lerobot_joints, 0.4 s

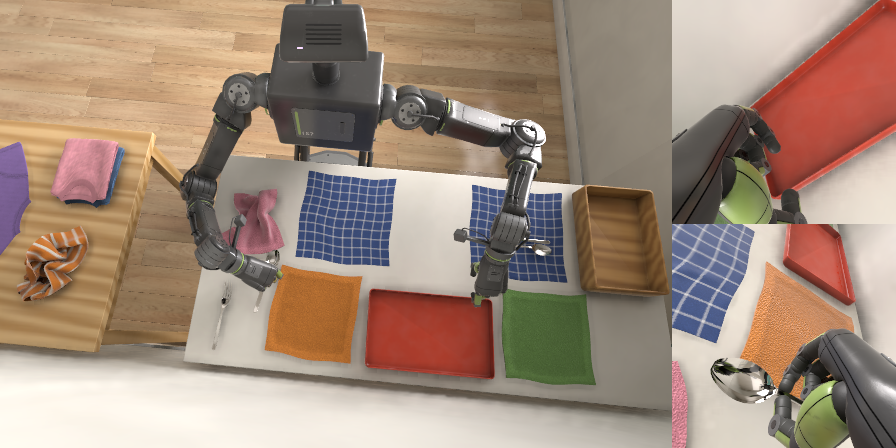R joints 47 28 -29 97 73 -93 -31, 487 -121 54, 0 1 -100, 27 96 1, 0, tips 17 36 106, 20 53 108, 6 45 64, -10 41 58, -22 41 52. L joints 39 81 -26 105 74 -70 20, 468 444 120, 0 1 -100, -100 0 0, 24, tips 17 -20 106, 16 -74 108, 6 -44 74, -10 -40 66, -21 -39 59. Torso joints 320. Base. Camera 640 90 1125, -29 -3 -96, -10 99 0
{"right_j1.pos": 47.4, "right_j2.pos": 28.5, "right_j3.pos": -29.4, "right_j4.pos": 97.0, "right_j5.pos": 73.0, "right_j6.pos": -92.7, "right_j7.pos": -31.4, "right_grip.pos": 0, "right_thumb_x.pos": 17.5, "right_thumb_y.pos": 36.1, "right_thumb_z.pos": 106.0, "right_index_x.pos": 19.5, "right_index_y.pos": 52.9, "right_index_z.pos": 107.5, "right_middle_x.pos": 6.4, "right_middle_y.pos": 44.6, "right_middle_z.pos": 64.3, "right_ring_x.pos": -10.4, "right_ring_y.pos": 41.4, "right_ring_z.pos": 57.5, "right_little_x.pos": -21.8, "right_little_y.pos": 41.1, "right_little_z.pos": 52.0, "left_j1.pos": 38.8, "left_j2.pos": 81.5, "left_j3.pos": -25.9, "left_j4.pos": 105.2, "left_j5.pos": 74.0, "left_j6.pos": -69.8, "left_j7.pos": 20.2, "left_grip.pos": 25, "left_thumb_x.pos": 16.7, "left_thumb_y.pos": -19.5, "left_thumb_z.pos": 106.2, "left_index_x.pos": 16.3, "left_index_y.pos": -74.3, "left_index_z.pos": 107.7, "left_middle_x.pos": 6.4, "left_middle_y.pos": -43.5, "left_middle_z.pos": 74.3, "left_ring_x.pos": -9.9, "left_ring_y.pos": -40.0, "left_ring_z.pos": 66.0, "left_little_x.pos": -21.5, "left_little_y.pos": -39.2, "left_little_z.pos": 59.4, "t1.pos": 319.8, "forward.pos": 0.0, "left.pos": 0.0, "turn_left.pos": 0.0}

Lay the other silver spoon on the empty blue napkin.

{"right_j1.pos": 43.9, "right_j2.pos": 26.3, "right_j3.pos": -31.9, "right_j4.pos": 109.9, "right_j5.pos": 61.6, "right_j6.pos": -91.3, "right_j7.pos": -8.3, "right_grip.pos": 0, "right_thumb_x.pos": 17.6, "right_thumb_y.pos": 39.7, "right_thumb_z.pos": 104.9, "right_index_x.pos": 20.1, "right_index_y.pos": 49.3, "right_index_z.pos": 105.4, "right_middle_x.pos": 6.4, "right_middle_y.pos": 44.7, "right_middle_z.pos": 64.4, "right_ring_x.pos": -10.6, "right_ring_y.pos": 41.5, "right_ring_z.pos": 57.4, "right_little_x.pos": -21.1, "right_little_y.pos": 40.3, "right_little_z.pos": 52.5, "left_j1.pos": 38.8, "left_j2.pos": 81.4, "left_j3.pos": -25.9, "left_j4.pos": 105.2, "left_j5.pos": 74.0, "left_j6.pos": -69.8, "left_j7.pos": 20.2, "left_grip.pos": 26, "left_thumb_x.pos": 16.7, "left_thumb_y.pos": -19.8, "left_thumb_z.pos": 106.1, "left_index_x.pos": 15.9, "left_index_y.pos": -74.0, "left_index_z.pos": 107.8, "left_middle_x.pos": 5.7, "left_middle_y.pos": -43.5, "left_middle_z.pos": 73.7, "left_ring_x.pos": -9.9, "left_ring_y.pos": -39.9, "left_ring_z.pos": 66.0, "left_little_x.pos": -20.7, "left_little_y.pos": -39.4, "left_little_z.pos": 59.5, "t1.pos": 319.8, "forward.pos": 0.0, "left.pos": 0.0, "turn_left.pos": 0.0}
